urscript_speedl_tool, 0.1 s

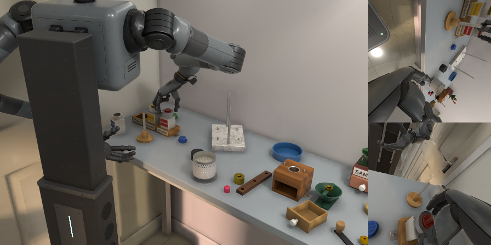R -73 705 1544, 0 100 1, -99 0 -16, 55, tips 17 11 124, 27 83 125, 6 83 125, -13 41 66. L -215 675 1211, 93 -35 -12, -37 -90 -24, 96, tips 17 13 122, 29 -106 123, 6 -107 125, -18 -107 121. Base. Camera 818, 0 45 90, 100 0 0

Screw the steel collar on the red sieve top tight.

speedl(in_tool([0.004, 0.003, 0.007, -0.03, 0.01, -1.98]), a=5) # right
rq_move(110) # right
set_thumb([0.000, 0.000, 0.000]) # right
set_index([0.000, 0.000, 0.000]) # right
set_middle([0.000, 0.000, 0.000]) # right
set_ring([0.000, 0.000, 0.000]) # right
speedl(in_tool([0.000, 0.000, 0.000, 0.00, 0.00, 0.00]), a=5) # left
rq_move(0) # left
set_thumb([0.000, 0.000, 0.000]) # left
set_index([0.000, 0.000, 0.000]) # left
set_middle([0.000, 0.000, 0.000]) # left
set_ring([0.000, 0.000, 0.000]) # left
set_base([0.000, 0.000, 0.00])
